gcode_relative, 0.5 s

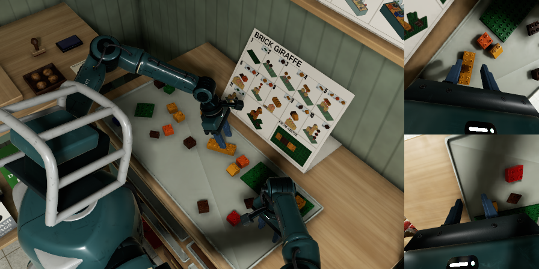R 449 -173 71, -1 0 -100, -10 100 0, 43. L 541 161 72, 19 -29 -94, -82 -57 0, 43. Base. Camera -1 -532 1140, 35 54 -77, 83 -55 -1

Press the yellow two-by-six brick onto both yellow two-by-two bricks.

T2 G91 G1 X-2.1 Y12.3 Z-12.2 A-0.3 B-0.3 C0.5 S43.4
